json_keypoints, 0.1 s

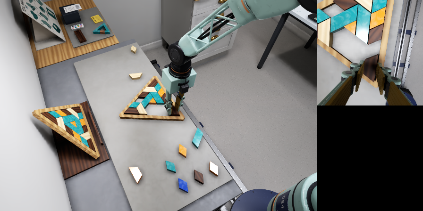R 713 -248 59, 5 7 -100, -71 -70 -9, 32. Base. Camera 582 345 926, 19 -55 -81, -95 -31 -1
{"arm": {"points": [707.4, -257.2, 178.9, 731.6, -230.0, 61.6, 694.3, -266.4, 57.1]}, "base": [0.0, 0.0, 0.000]}

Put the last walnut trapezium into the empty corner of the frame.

{"arm": {"points": [705.4, -256.7, 176.0, 726.4, -232.9, 58.3, 696.0, -262.6, 54.6]}}
